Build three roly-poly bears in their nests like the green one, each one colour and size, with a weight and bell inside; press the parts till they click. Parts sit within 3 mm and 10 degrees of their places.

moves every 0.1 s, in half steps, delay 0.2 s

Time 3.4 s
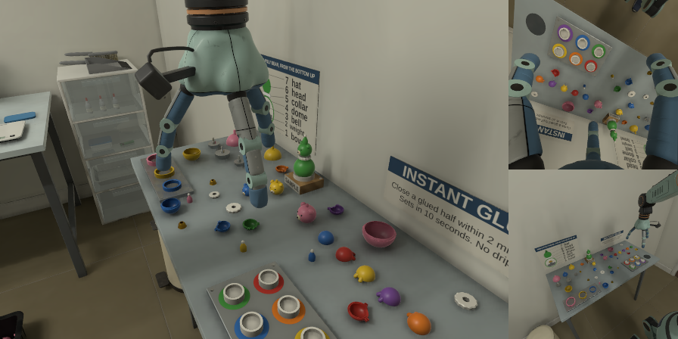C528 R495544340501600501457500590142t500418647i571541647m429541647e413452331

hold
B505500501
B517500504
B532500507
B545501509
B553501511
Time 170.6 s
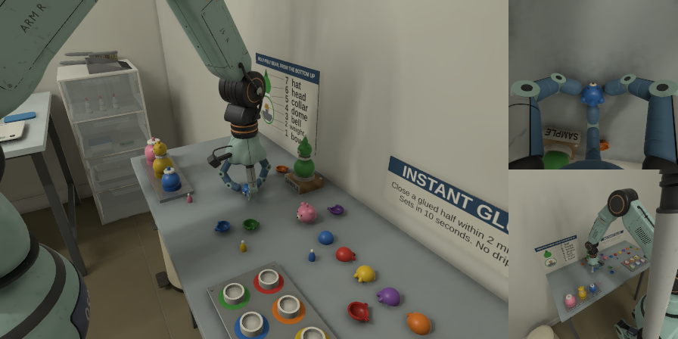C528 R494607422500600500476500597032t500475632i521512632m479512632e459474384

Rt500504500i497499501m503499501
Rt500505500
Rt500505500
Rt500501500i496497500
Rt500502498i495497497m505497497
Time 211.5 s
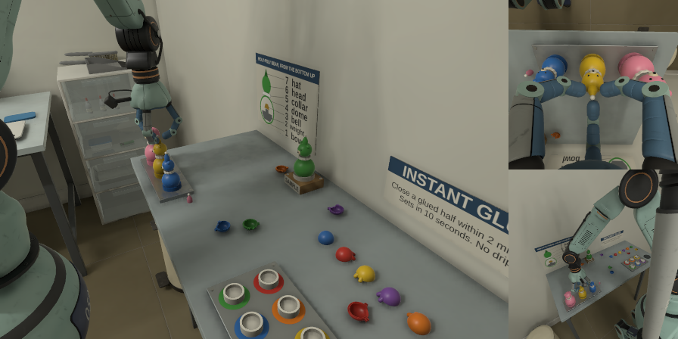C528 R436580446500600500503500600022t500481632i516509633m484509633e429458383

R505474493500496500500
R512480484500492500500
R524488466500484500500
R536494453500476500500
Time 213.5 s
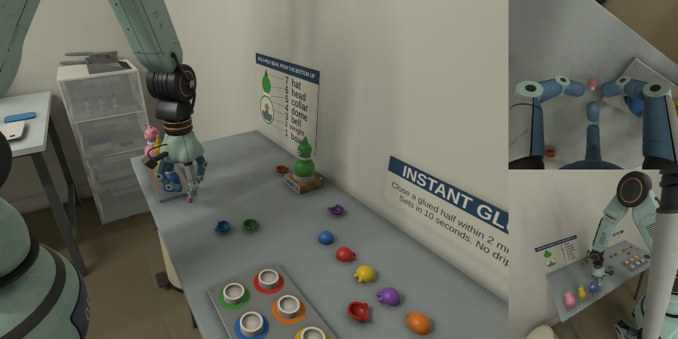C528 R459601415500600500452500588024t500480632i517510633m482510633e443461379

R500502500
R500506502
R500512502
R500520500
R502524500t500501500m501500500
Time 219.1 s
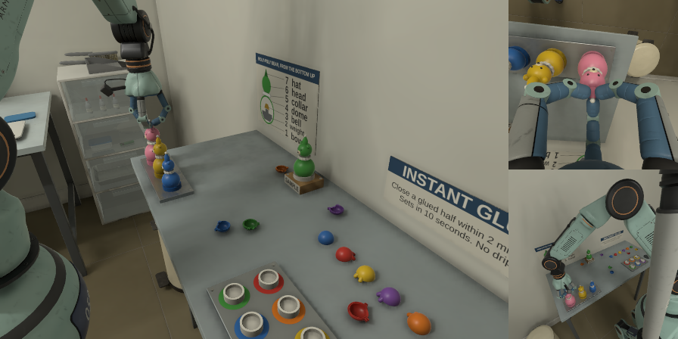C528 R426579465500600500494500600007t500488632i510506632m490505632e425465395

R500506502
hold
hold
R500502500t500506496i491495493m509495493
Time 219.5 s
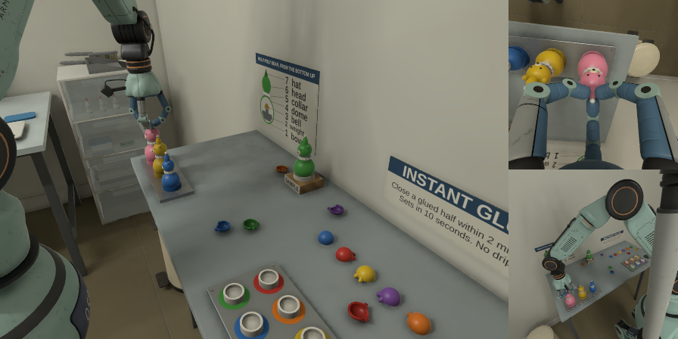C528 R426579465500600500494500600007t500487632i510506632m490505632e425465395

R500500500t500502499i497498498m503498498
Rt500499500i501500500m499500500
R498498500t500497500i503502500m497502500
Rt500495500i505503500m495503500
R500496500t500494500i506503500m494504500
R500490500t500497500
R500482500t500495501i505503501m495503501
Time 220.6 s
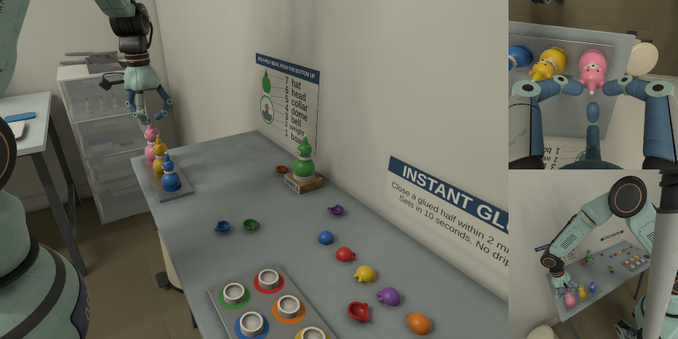C528 R426573465500600500494500600035t500474633i522512632m478512632e424462392

R495444462
R493444448
R490450441
R490458443
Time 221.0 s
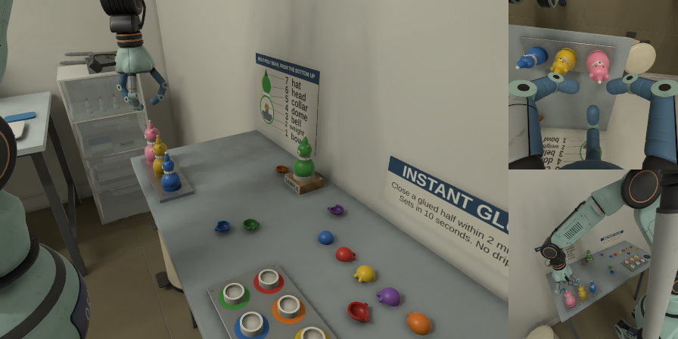C528 R425560457500600500494500600039t500472633i524514632m476513632e423455381

R494472458
R497486478
R499494492
hold
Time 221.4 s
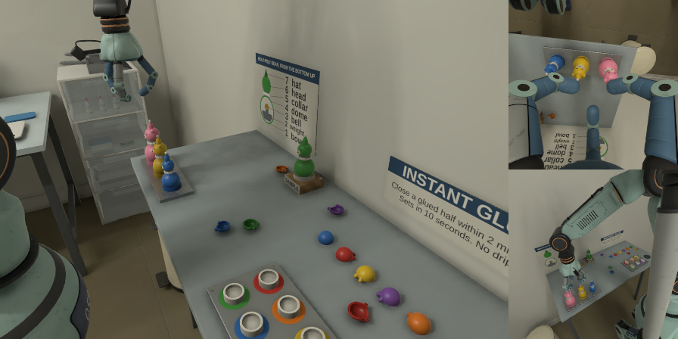C528 R423554448500600500494500600039t500472633i524514632m476514632e423451371

hold
hold
hold
hold
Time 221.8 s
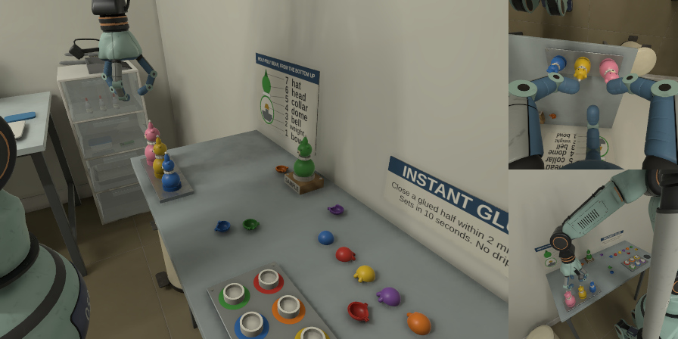C528 R423553448500600500494500600039t500472633i524514632m476514632e423451370

hold
hold
hold
hold
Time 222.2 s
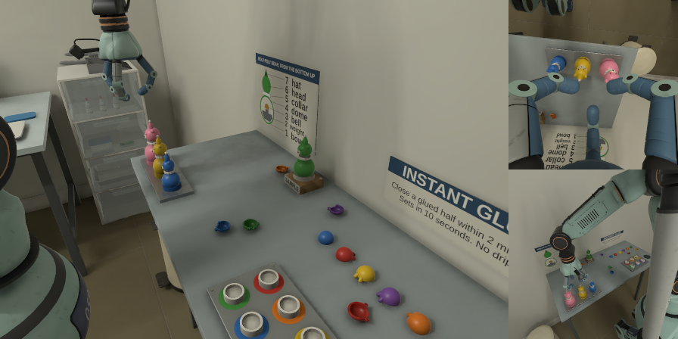C528 R423553448500600500494500600039t500472633i524514632m476514632e423451370

done
